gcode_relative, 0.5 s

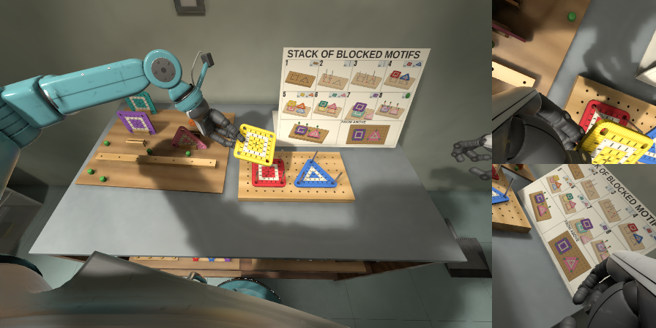R 556 -452 121, 8 9 -99, 71 69 12, 9, tips 18 30 107, 18 64 107, 7 43 74. L 473 114 159, -15 -93 -34, -12 -33 94, 0, tips 15 -39 124, 24 -53 126, 7 -54 125. Base. Head 14 55. Camera 158 17 522, 56 14 -82, 24 -97 0

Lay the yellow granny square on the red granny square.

T1 G91 G1 X0.0 Y0.0 Z0.0 A0.0 B0.0 C0.0 S9.5
T2 G91 G1 X-3.0 Y-38.9 Z-29.9 A-6.8 B4.7 C5.9 S0.0
